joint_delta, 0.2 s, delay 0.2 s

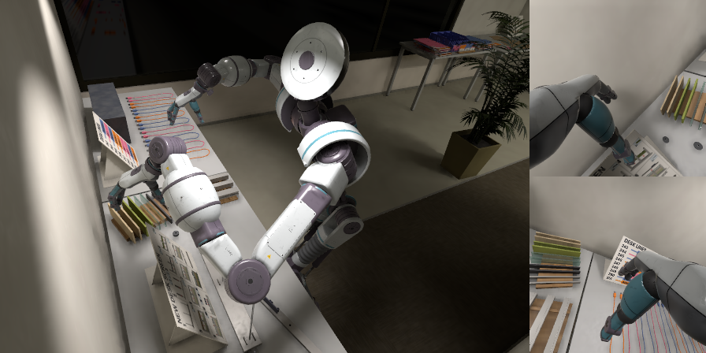R joints 22 86 9 132 -113 70 -136, 567 -404 349, -1 0 -100, 100 0 -1, 119, tips 21 -13 152, 30 130 154, 6 130 155. L joints 83 42 -44 118 47 -100 52, 714 170 368, -1 0 -100, -100 0 1, 119, tips 21 14 152, 30 -130 154, 6 -130 154. Torso joints 481. Base. Camera 499 1012 1150, -19 -76 -63, -98 17 8

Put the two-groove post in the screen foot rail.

R503507494502500494506500t500500500i500500500m500500500 L499502501501500501499500 B417483419
